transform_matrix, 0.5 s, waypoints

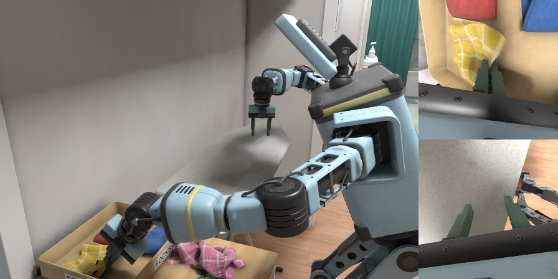R 391 -250 1011, 0 0 -100, -97 -26 0, 55. L 645 543 891, 58 -6 -81, -81 8 -58, 3. Base. Camera 179 1155 1466, 29 -90 -33, -95 -30 -1
right matrix: 0.259 -0.966 0.002 0.391 -0.966 -0.259 0.003 -0.250 -0.002 -0.003 -1.000 1.011; gripper: 0.055
left matrix: -0.097 -0.807 0.582 0.645 -0.995 0.078 -0.056 0.543 0.000 -0.585 -0.811 0.891; gripper: 0.003
base: 0.000 0.000 0.000

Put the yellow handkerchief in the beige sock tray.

right matrix: 0.259 -0.966 0.002 0.391 -0.966 -0.259 0.003 -0.251 -0.002 -0.003 -1.000 1.011
left matrix: -0.089 -0.851 0.517 0.643 -0.996 0.077 -0.045 0.543 -0.002 -0.519 -0.855 0.892; gripper: 0.013
